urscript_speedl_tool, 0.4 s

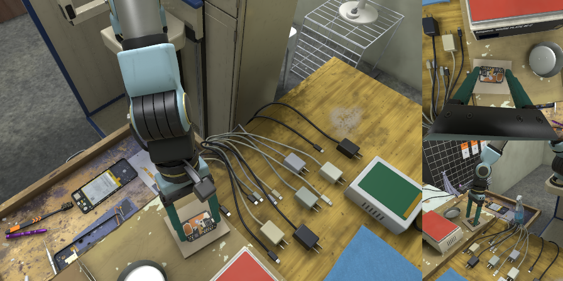R -27 542 183, 18 92 -34, -87 -1 -49, 60. Camera 693, -1 82 57, 100 1 0

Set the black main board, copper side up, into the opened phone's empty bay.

speedl(in_tool([-0.006, 0.001, 0.019, 0.00, 0.00, 0.00]), a=5)
rq_move(63)
